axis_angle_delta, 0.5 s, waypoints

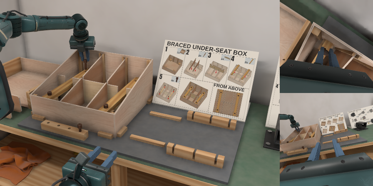R 385 -29 182, 58 82 0, 82 -58 0, 40. L 369 756 178, 9 36 -93, 96 -26 -1, 16. Base. Camera 331 -756 723, 18 88 -44, 98 -20 1

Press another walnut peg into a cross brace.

left position: -0.1 0.4 -1.4; gripper: 0.0
base: 0.0 0.0 0.0
